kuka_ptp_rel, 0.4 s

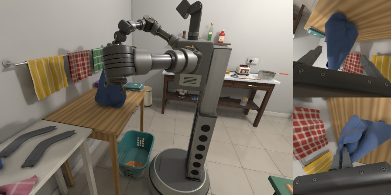R joints 121 10 -114 85 -66 0 74, 678 -98 497, 54 0 -84, -84 -3 -54, 5. L joints 101 54 -117 127 -16 -15 95, 524 147 382, 46 -68 -57, 82 57 -2, 110. Torso joints 793. Base. Camera 129 993 714, 18 -89 -42, -98 -21 2

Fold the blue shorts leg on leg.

R: PTP_REL {A1 5.19, A2 0.72, A3 1.66, A4 -0.36, A5 -1.28, A6 -3.71, A7 0.42}
R: GRIP(0.0)
L: PTP_REL {A1 -6.19, A2 4.41, A3 0.39, A4 -0.67, A5 13.53, A6 4.47, A7 -11.33}
SET_torso({t1 1.5})
